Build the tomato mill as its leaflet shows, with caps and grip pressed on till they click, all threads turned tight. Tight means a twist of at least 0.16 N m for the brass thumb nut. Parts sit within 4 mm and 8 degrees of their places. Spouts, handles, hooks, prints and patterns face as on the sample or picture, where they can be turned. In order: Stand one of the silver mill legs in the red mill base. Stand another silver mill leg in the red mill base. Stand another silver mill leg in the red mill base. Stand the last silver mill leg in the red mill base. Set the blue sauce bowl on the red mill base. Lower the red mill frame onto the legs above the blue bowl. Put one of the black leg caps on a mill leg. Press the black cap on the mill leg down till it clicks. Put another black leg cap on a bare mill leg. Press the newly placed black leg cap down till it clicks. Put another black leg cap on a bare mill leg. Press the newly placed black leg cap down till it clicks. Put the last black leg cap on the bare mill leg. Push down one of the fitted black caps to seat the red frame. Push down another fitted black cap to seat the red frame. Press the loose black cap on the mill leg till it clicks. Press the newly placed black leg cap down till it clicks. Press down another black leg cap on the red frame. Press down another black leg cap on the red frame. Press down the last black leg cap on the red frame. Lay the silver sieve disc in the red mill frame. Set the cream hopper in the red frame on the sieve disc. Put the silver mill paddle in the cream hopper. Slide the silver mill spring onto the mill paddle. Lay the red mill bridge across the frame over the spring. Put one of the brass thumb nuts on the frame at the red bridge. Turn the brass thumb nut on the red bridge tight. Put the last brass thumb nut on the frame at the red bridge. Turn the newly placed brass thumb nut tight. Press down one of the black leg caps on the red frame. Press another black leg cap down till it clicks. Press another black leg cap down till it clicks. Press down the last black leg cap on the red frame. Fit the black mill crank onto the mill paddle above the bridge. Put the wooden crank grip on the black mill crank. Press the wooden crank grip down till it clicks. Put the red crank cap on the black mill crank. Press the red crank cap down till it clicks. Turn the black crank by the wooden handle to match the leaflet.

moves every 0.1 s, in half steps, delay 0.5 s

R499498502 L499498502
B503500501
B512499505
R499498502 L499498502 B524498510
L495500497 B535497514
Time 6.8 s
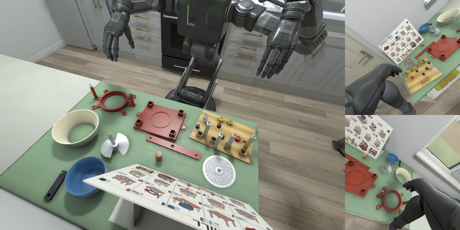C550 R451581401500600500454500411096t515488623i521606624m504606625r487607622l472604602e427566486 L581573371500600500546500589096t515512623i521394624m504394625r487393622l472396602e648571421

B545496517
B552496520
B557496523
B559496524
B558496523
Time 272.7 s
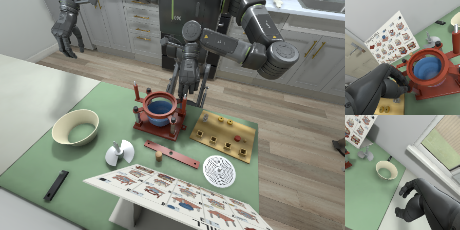C550 R402583402500600500467500406034t515522624i524571625m507571625r490540566l478539560e388542501 L512606367499600495507505600000t515458625i524447626m507447626r490459566l479461560e589568369

L503512499i500502499l500500498
L502516501t501493498i499504498m500503499l500499499
L503520502
L503522502r499500501l500500501
L504526500501500498500t501492497
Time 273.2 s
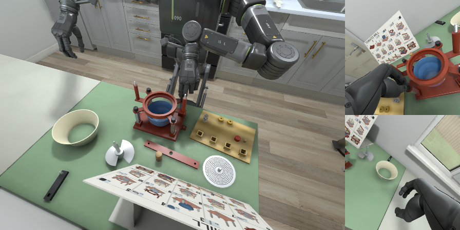C550 R402583402500600500467500406034t515522624i524571625m507571625r490540566l478539560e388542501 L513606367499600495507505600000t515456624i523448626m506448625r490459563l479461557e589568369

L504528500
hold
L504528500
hold
hold
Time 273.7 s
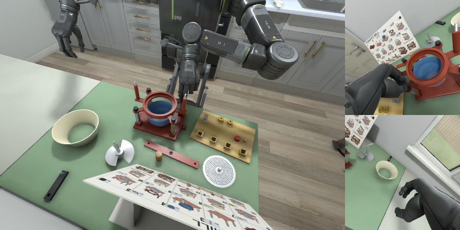C550 R402583402500600500467500406034t515522624i524571625m507571625r490540566l478539560e388542501 L513607367499600494507506600000t515457625i524449625m506449624r490459561l479460555e590568369

L504520500
L504510500
L503498499e497492498
L502484501e495474492
L500474500r500500501l500500501e495464490
L502470501t501492497m500503498e495464490
L502482501t501491497i499505498m500504498e497480493
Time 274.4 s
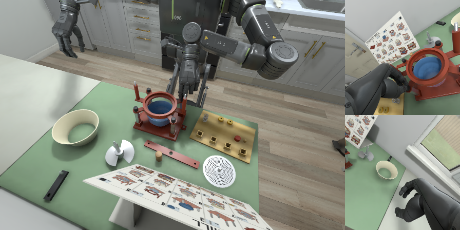C550 R402583402500600500467500406034t515522624i524571625m507571625r490540566l478539560e388542501 L513607367499600493507507600000t515457624i524449625m506449624r490460562l479461556e590569369

Lt501490497r500499499l501500500
Lt501489496i499506498m499505498l501500499
Lt501488496i498506498
L502498501t501487495m499506497r500500499
L496498502500502500500t501490496i498505498m500504498r500500497l500499498
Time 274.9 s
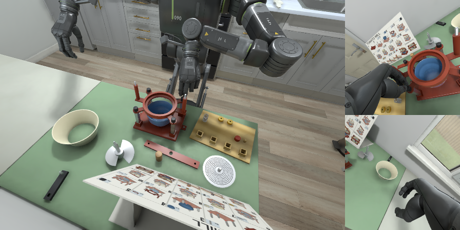C550 R402583402500600500467500406034t515522624i524571625m507571625r490540566l478539560e388542501 L513604367500600494507506600000t515456624i524449625m506449625r490460563l478461557e589563368

L484496507500506500500t501497499i500502499m500501499e484488495
L466494510500514500500t501498499r500499498e473472491
L446492516499522502500e458470489
L429490525499530502500m500501500r500500501e445480490
L418490528499536502500i499501500e439490493
L413486529500538500500e435490496
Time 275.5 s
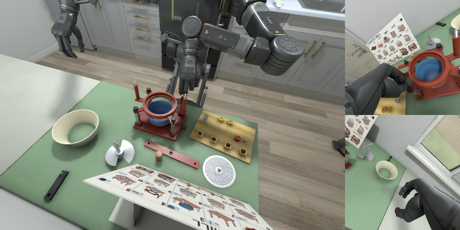C550 R402583402500600500467500406034t515522624i524571625m507571625r490540566l478539560e388542501 L512603367500600495507505600000t515455624i524449626m506449625r490459561l479460556e588562367

L413488529500538500500i499502499e436490499
L413488529499538502500l501500501e438492502
L421494527499534502500t500496499m500502499e444494504
L438502521499526502500
L463514515499516502500
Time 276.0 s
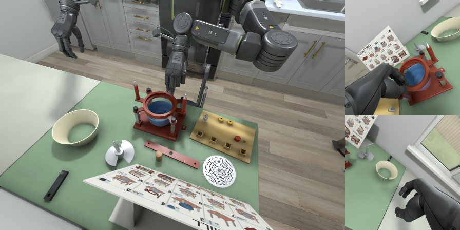C550 R402583402500600500467500406034t515522624i524571625m507571625r490540566l478539560e388542501 L498601372498600494526506596000t515457624i524449625m506448625r490459560l478459554e578557365

L484518507499508502500
hold
hold
hold
hold
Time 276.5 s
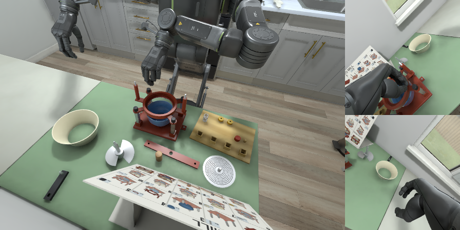C550 R402583402500600500467500406034t515522624i524571625m507571625r490540566l478539560e388542501 L478599378497600494553506585000t515456624i524448625m506448625r490459561l479459555e564555365

L502510501
L502520501502500501500
L503526502
L502520501
L502516501
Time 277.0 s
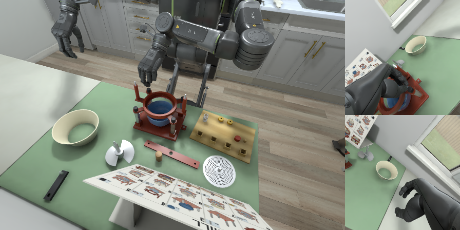C550 R402583402500600500467500406034t515522624i524571625m507571625r490540566l478539560e388542501 L476602379496600494556507583000t515456624i524448625m506448625r490459561l479459555e563557366

L502514501
L504516500t502490496i498505498m499504498
L504520500500500500500t504476488i496513495m499511494
L505524499t506464478i495519491m498518489r500499498l500500499
L505528499t506463477i495520489m499519488r500499497l500500498
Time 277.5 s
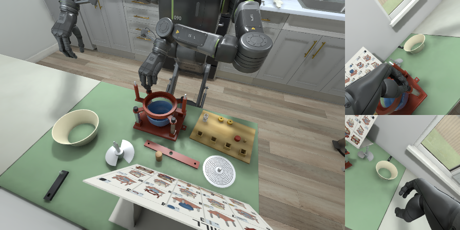C550 R402583402500600500467500406034t515522624i524571625m507571625r490540566l478539560e388542501 L476607379496600495556507583000t515456624i524448625m506448625r490459561l479459555e563560366

Li495520489
Lr500499497l500499498
Lt506467479i495518491m499516490l500499498
hold
hold
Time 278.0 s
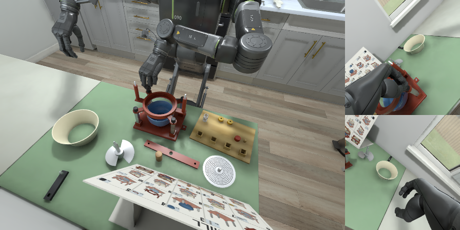C550 R402583402500600500467500406034t515522624i524571625m507571625r490540566l478539560e388542501 L476607380494600494556508583000t515453623i523449625m506450624r490458560l479459555e564561366

L503518499
L503508499
L503494499e495488497
L504480498
L501470498
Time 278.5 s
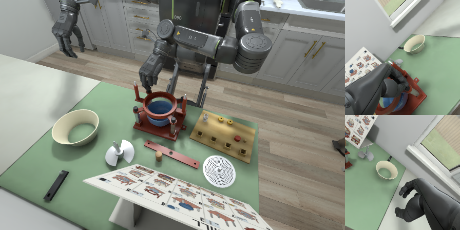C550 R402583402500600500467500406034t515522624i524571625m507571625r490540566l478539560e388542501 L476607379494600493556509583000t515450622i524450625m505450624r490457556l478458551e564561366

L502468501
hold
L502492501
hold
hold
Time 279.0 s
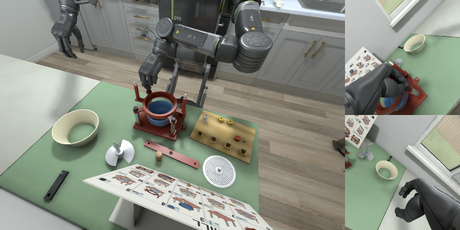C550 R402584402500600500467500406034t515522624i524571625m507571625r490540566l478539560e388542501 L476606379496600495556507583000t515450622i524450625m505450624r490457556l478458551e563560366

L502484497500502500500
L500468493500504500500t504475484i496514493m499513492r499499498l500499498
L498444485500508500500t502482490i498510496m499509496
L493426477500510500500t501490494i500506498m499504498r500499498e509454493
L489412463500514500500t500499498i503504499m499500500r500499498l500499498e513444494
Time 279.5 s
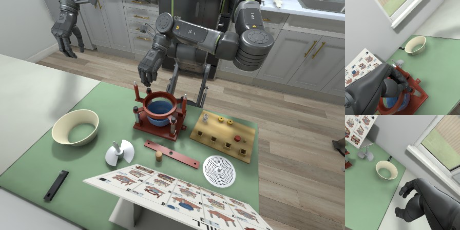C550 R402583402500600500467500406034t515522624i524571625m507571625r490540566l478539560e388542501 L476602379496600494556507583000t515450622i524450625m505450624r490457556l478458551e563558366

L485414447500516500500t499505500i500499501m501497502r500499499l500500499
L479444427500516500500i500499501r500501502l501501502
L474482415500516500500r500502504l501502504
L473530416499516502500r500502505l501502505
L478562428499516502500
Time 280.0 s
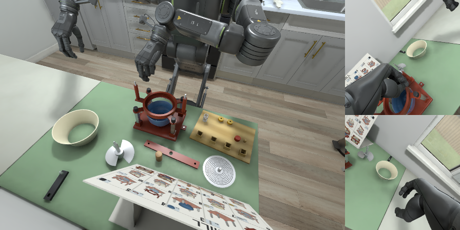C550 R402583402500600500467500406034t515522624i524571625m507571625r490540566l478539560e388542501 L475591376496600495560507579000t515450621i525450625m503451624r490456554l478457550e564553365

L486582445499514502500r500500502e503542502
L490582459499512502500r500500501l501500501
L496566476r500500501
L499546490
L500522500
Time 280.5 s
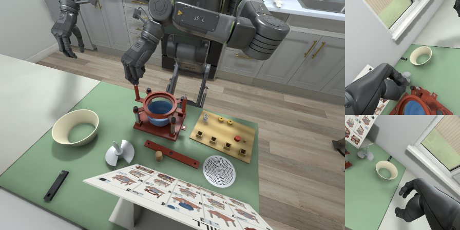C550 R402583402500600500467500406034t515522624i524571625m507571625r490540566l478539560e388542501 L469586358495600496571507570000t515453621i525449626m504449625r490458558l478459553e567547364

L502508501500500500500
hold
hold
hold
hold
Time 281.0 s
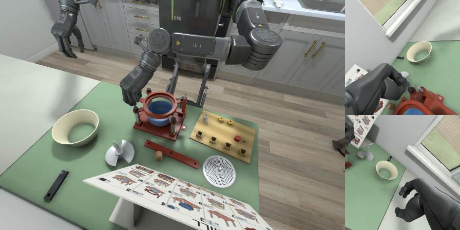C550 R402583402500600500467500406034t515522624i524571625m507571625r490540566l478539560e388542501 L466602351495600496575507566000t514454621i525449626m504449625r490458560l479459554e567556365

hold
L502496504
hold
Li499501499
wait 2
L503508499
L504520500
L503526502i501498501
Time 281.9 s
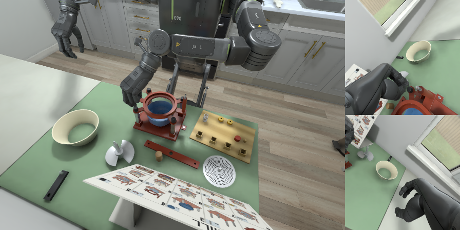C550 R402583402500600500467500406034t515522624i524571625m507571625r490540566l478539560e388542501 L466602351495600496575507565000t514454621i525449626m504449626r490458560l479459554e567557365

L503522502
L502516501
L503512502t499500500
L503514502
L505518503500500500500
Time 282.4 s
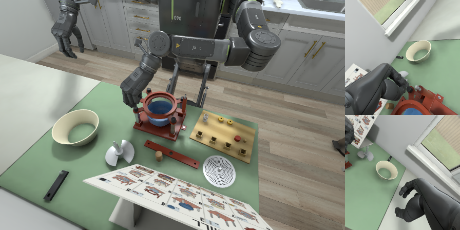C550 R402583402500600500467500406034t515522624i524571625m507571625r490540566l478539560e388542501 L466604351495600496575507565000t513455621i524451625m504448626r490458560l479459554e567558365

L506522501
L508524502
Lt500494498i499503498m500502500r500501501l500500501
Lt503479491i496511495m500509496
Lt505467481i494517491m499516491r500500499l500500499
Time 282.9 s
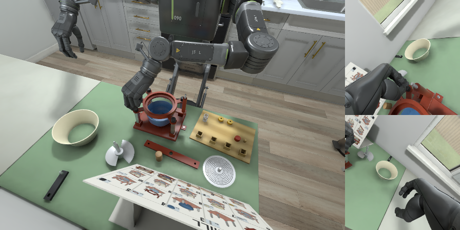C550 R402583402500600500467500406034t515522624i524571625m507571625r490540566l478539560e388542501 L466607351494600495575508565000t514455621i525450626m504449625r490458560l479459554e567560366

Lt506466480i495516491m500516491r500499497l500499498
Lt506469481i495514491
Lr500499497l500499498
L505520503t505470481i495517490l500500498
L504512505t505470481m498517491l500500498
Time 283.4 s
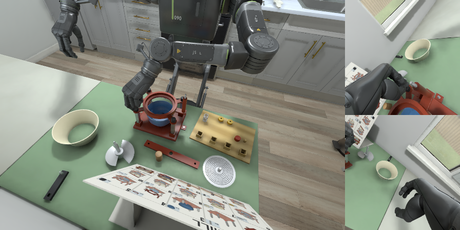C550 R402583402500600500467500406034t515522624i524571625m507571625r490540566l478539560e388542501 L466607351493600494575509565000t513453621i524452625m504449624r490459561l479460555e568561366

L504502505r500499499
L502488504i494517491e497484498
L503476502t505472483i494516492m499516491
L502466501t504477486i495513493m499514492
L503470502t504476486i495514493m499514492
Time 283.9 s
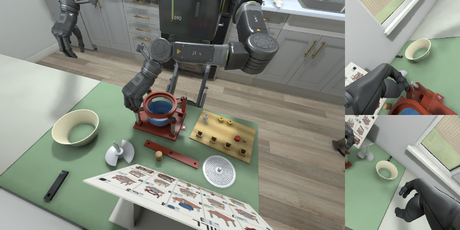C550 R402583402500600500467500406034t515522624i524571625m507571625r490540566l478539560e388542501 L466608351493600494575509566000t516449621i524451624m507450623r490458557l478459552e568561366

Lt504475484m499515491
Lt504474483i494515492
L502498501t503474483i495515492
Lt502481488i497512495m499511494r499499498l500499499
Lt500489493i499508498m499507497l500499498
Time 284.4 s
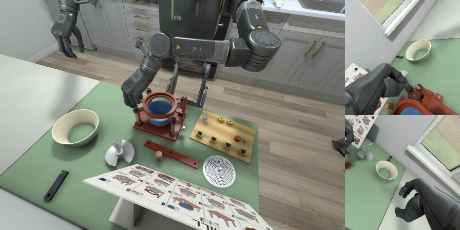C550 R402583402500600500467500406034t515522624i524571625m507571625r490540566l478539560e388542501 L467604351494600495575507566000t516447621i525452624m506450624r490457556l478459551e568558365

L514496497500502500500t498497497i500503500m498503499r499499498
L528494491500506500500t496506500i499497501m498499501r500499498l500499498
L555492482500510500500t497506501m500499502r500501502l501501502
L581490474500516500500r500502504l501502504
L602488466500520500500m500498502r500502505l501502505e606486506
L614486461500524500500t497503500e614482512
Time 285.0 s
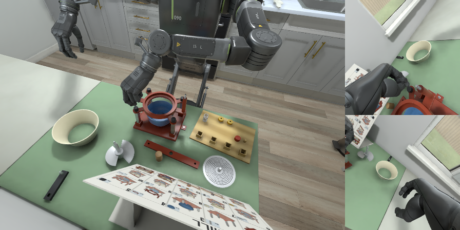C550 R402583402500600500467500406034t515522624i524571625m507571625r490540566l478539560e388542501 L467602351495600495575507566000t517447621i527452625m507450624r490456555l478458550e568557365

L613488463500524500500i501498501r500501502e610482519
L608490464500522500500t497503500i502497501l501500501
L581502474500516500500t497503500
L550516483500510500500m499497502r500500501
L523520493t496503500
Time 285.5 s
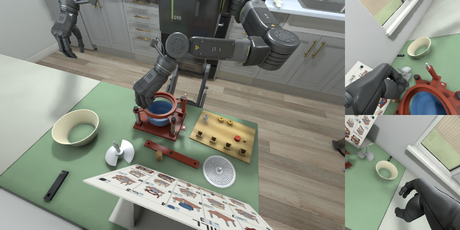C550 R402583402500600500467500406034t515522624i524571625m507571625r490540566l478539560e388542501 L481601346494600496581507558000t515451621i525451625m505451625r490458558l478459552e583556365

hold
hold
hold
L503510502500502500500t497502501
L504520500i499501500
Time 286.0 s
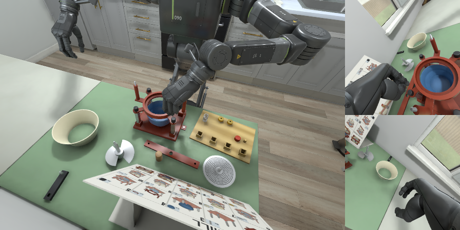C550 R402583402500600500467500406034t515522624i524571625m507571625r490540566l478539560e388542501 L502600339493600496589507545000t515452620i527449626m504451625r490459560l479459554e603554370

L504526500503500499500
L504522500i498502500m500499500
L501518503
L502514501
L502512501m501500500
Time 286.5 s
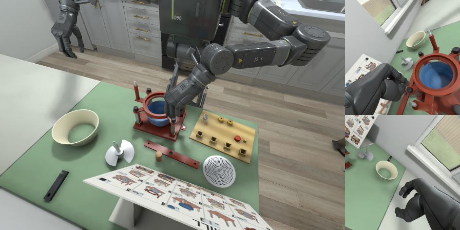C550 R402583402500600500467500406034t515522624i524571625m507571625r490540566l478539560e388542501 L503603338494600497590507543000t514453620i527449626m504450626r490459560l479459554e604555370

L504514500t499494499i498504499m501504498l500500501
L506518501t502480492i496511495m500512493
L506522501t504468483i494518491m499519488r500500499l500500499
L506524501t505468481i494518490m501519487r500499497l500499498
Lt505478486m502516490
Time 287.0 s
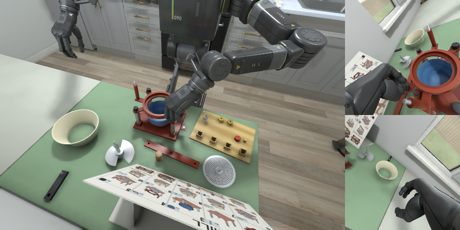C550 R402583402500600500467500406034t515522624i524571625m507571625r490540566l478539560e388542501 L503608338494600498590507544000t513454620i525450625m503448626r490459560l479459554e604557371

Lt503486491i493520490m500517489r500499497l500499498
L504520505502500497500t502486491i494520490r500499498l500500498
L506520506r500499498l500500498
Lt502485490m499513491
L506512506t503485490
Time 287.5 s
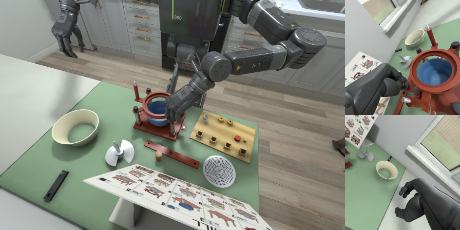C550 R402583402500600500467500406034t515522624i524571625m507571625r490540566l478539560e388542501 L503608338493600497590508544000t516435614i524449626m505452624r490458559l478459553e604558371

L506502506t501491495i495514493m499509494r500499498l500499498
L504488505t499498500i497511494m499505496
L504476505t498506504i499507495m499502498r500499498
L502468504t497513508i500502498m500496502r499499498l500499498
L502468501t498518509i501495501m501492504r499500499l501500500
L502480501r500501502l501501502
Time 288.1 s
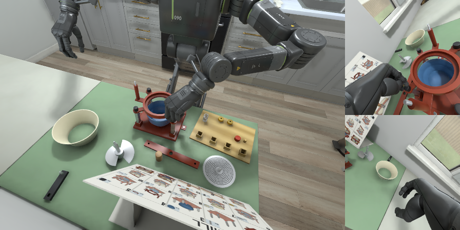C550 R402583402500600500467500406034t515522624i524571625m507571625r490540566l478539560e388542501 L503608338493600497590508544000t517435615i525451625m505454623r490457556l478458551e604558371

Lt496518506i501497500m500493503r500502506l501502506
Li501498500m500494503r500503508l501503507
Lr500502507l501502506
Lt495515505l501501504
Lr500500502
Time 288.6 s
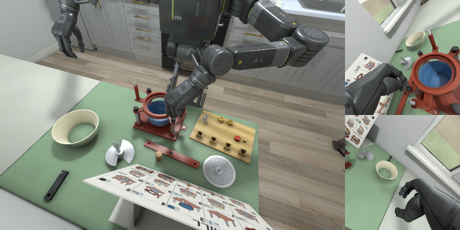C550 R402583402500600500467500406034t515522624i524571625m507571625r490540566l478539560e388542501 L503603339494600498590506544000t516439620i526452623m505455622r490456554l478457548e604556370

Li501498501r500500501
Lr500500501
Lt494514504i502499501l500500501
Li502500501
L502504501t494516504m500493503r500500501e498494499
L502508501t494518504i502495501m500490503r500500502l500500501
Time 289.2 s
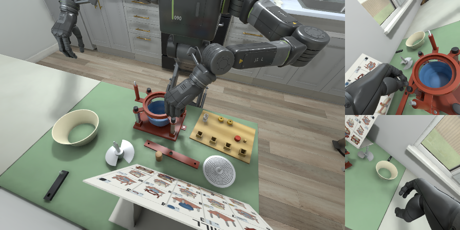C550 R402583402500600500467500406034t515522624i524571625m507571625r490540566l478539560e388542501 L503602338494600498590506544000t516442621i526451622m505454621r490459563l479461557e604555370

L502512501499500497500t494520504i502492501m500488503
L503514502t493520504i503492501m500488504l501500501
Lt494516504
Li500498501
Lt500502501i498500501
Lt501500500
Lt502500499i498501500m501500500
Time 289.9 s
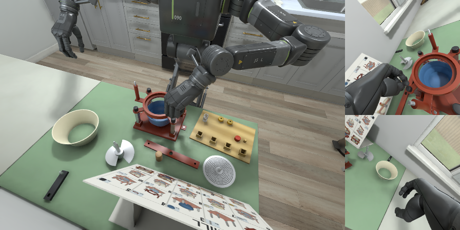C550 R402583402500600500467500406034t515522624i524571625m507571625r490540566l478539560e388542501 L503604338494600497590506544000t516448621i528449623m505452621r490459565l478461559e604555370

L502502501t502500499
L502508501i498500500m501501501
L502514501t502500500
L503514499i498500500m500501500
L503514499
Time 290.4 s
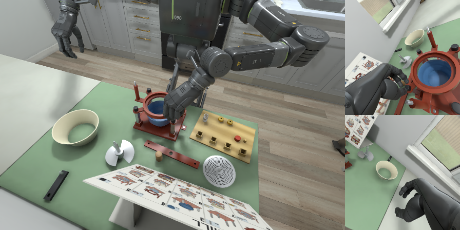C550 R402583402500600500467500406034t515522624i524571625m507571625r490540566l478539560e388542501 L504605339495600497590505544005t511463625i528443625m505443625r490459566l479461559e604555370

L504516500i499500500
L503520502t501499500
L506522501t502499500i499500500m501499502
L508524502m501498503
hold
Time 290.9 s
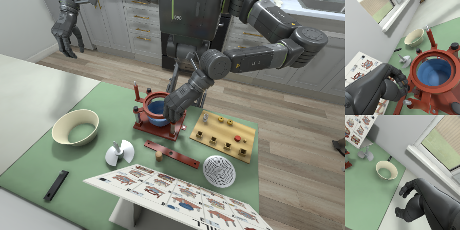C550 R402583402500600500467500406034t515522624i524571625m507571625r490540566l478539560e388542501 L503607339495600497590505544004t514463624i526443625m506444625r490459566l479461559e603556370

Lt502498499
Lm501497503
Lm501497504
Lt501497499m500497502
L506516501t501492498i499503499m499500501r500500499l500500499
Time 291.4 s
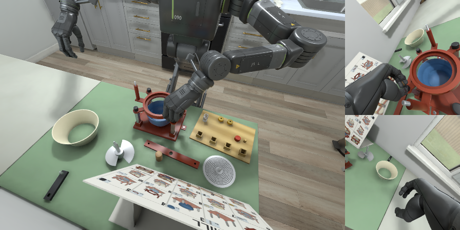C550 R402583402500600500467500406034t515522624i524571625m507571625r490540566l478539560e388542501 L503608338494600496590507543004t514464625i524443625m506445623r490459566l479461559e604557371

L505508503t501486496i499505498m499503499r500500497l500500497
L504492500t502482493i498507497m499506498
L503480499t502485494r500500497
L501470498t501494497i500502499m500502499r500500497l501499498
L501470503t500508503i501497502m501497502r500500502l500501502
L501480503r500501503
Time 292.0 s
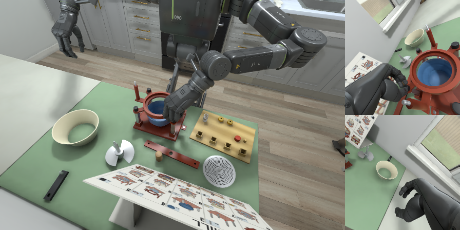C550 R402583402500600500467500406034t515522624i524571625m507571625r490540566l478539560e388542501 L503607339494600496590507543002t515461624i523445625m506445623r490459565l479461559e604557371

Lr500500504l500501503
Lr500500502
Ll500499501
hold
Ll500500501
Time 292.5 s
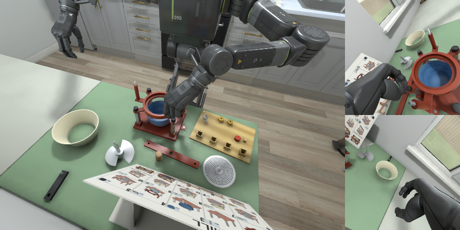C550 R402583402500600500467500406034t515522624i524571625m507571625r490540566l478539560e388542501 L503603339495600497590505544000t515458623i523445625m506446624r490460563l479461557e604555370

L504498500
L508498498
L512498491500498500500
L516500489500496500500
L515500490
L510498495500498500500
hold
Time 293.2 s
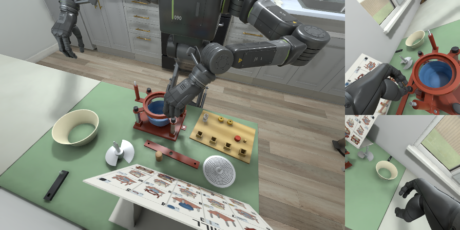C550 R402583402500600500467500406034t515522624i524571625m507571625r490540566l478539560e388542501 L504602338495600497590505544003t515462624i524444626m507445625r490460566l478461560e603554370

L503498499
hold
hold
hold
hold
